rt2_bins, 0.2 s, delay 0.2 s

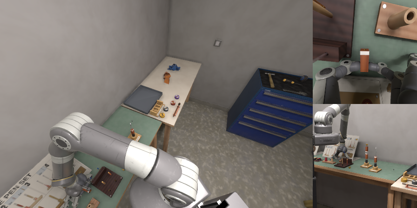R 359 466 867, -4 4 -100, -66 75 5, 15, tips 0 -22 157, 30 120 161, 0 17 159, -30 119 162. Base. Camera 10 119 1834, 60 -33 -73, -48 -88 0

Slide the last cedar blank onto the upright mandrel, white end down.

0 137 124 157 136 123 128 254 128 128 128 128 124 130 128 128 128 128 124 130 128 128 128
